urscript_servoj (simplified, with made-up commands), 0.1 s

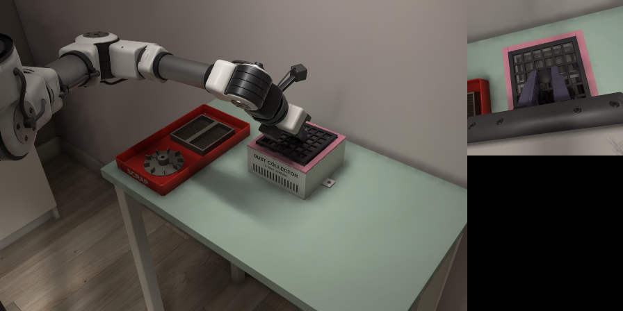R joints -47 79 92 123 140 90 -85, 767 -88 97, 63 9 -77, 17 -98 3, 20. Torso joints 619. Base. Camera 169 -662 674, 48 63 -61, 78 -63 -5
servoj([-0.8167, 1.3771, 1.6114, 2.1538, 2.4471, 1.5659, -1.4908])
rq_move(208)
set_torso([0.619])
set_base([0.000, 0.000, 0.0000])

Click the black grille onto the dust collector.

servoj([-0.8102, 1.3794, 1.6309, 2.1584, 2.4787, 1.5740, -1.5006])
rq_move(255)
set_base([0.000, 0.000, 0.0001])
